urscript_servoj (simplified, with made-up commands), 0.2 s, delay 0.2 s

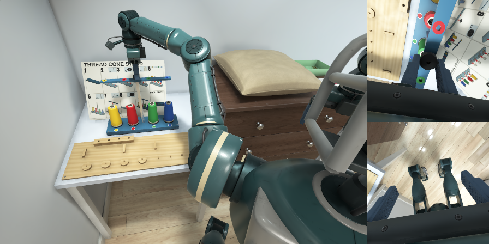R joints 123 19 -87 100 -57 97 -97, 352 -21 1063, 0 0 -100, 0 -100 0, 110. L joints 125 27 87 54 56 97 48, 311 682 1050, -1 -1 -100, 74 67 -1, 28. Torso joints 283. Base. Camera -216 168 1417, 66 35 -66, 50 -87 4
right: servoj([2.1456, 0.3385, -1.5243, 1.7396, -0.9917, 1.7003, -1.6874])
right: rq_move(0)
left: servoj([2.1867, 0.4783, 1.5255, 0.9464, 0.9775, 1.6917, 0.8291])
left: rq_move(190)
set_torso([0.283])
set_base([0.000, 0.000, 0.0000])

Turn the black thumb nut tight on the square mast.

left: servoj([2.2835, 0.4715, 1.6453, 0.9585, 0.8214, 1.6145, -0.1068])
left: rq_move(208)
